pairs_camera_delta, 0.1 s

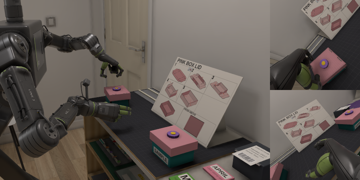R -72 87 1225, 34 13 93, 92 12 -36, 82, tips 15 -2 125, 23 96 125, 6 95 125, -10 41 66, -21 39 60. L -124 -62 1459, 1 95 32, -99 6 -15, 30, tips 16 -16 107, 16 -78 107, 6 -43 71, -10 -41 62, -22 -40 56. Base. Camera 1362, 0 -95 -32

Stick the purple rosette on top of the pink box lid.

R: position x=+0 y=+0 z=+0 grip=+1 thumb thumb_x=+0 thumb_y=+0 thumb_z=+0 index index_x=+0 index_y=+0 index_z=+0 middle middle_x=+0 middle_y=+0 middle_z=+0 ring ring_x=+0 ring_y=+0 ring_z=+0 little little_x=+1 little_y=+0 little_z=+0 | L: position x=-19 y=-30 z=-1 rotation rx=+0.0 ry=+0.0 rz=+0.2 grip=+1 thumb thumb_x=+0 thumb_y=+0 thumb_z=+0 index index_x=+0 index_y=+0 index_z=+0 middle middle_x=+0 middle_y=-1 middle_z=+3 ring ring_x=+0 ring_y=+0 ring_z=+1 little little_x=+0 little_y=+0 little_z=+2 | base forward=+0 left=+0 turn_left=+0.0
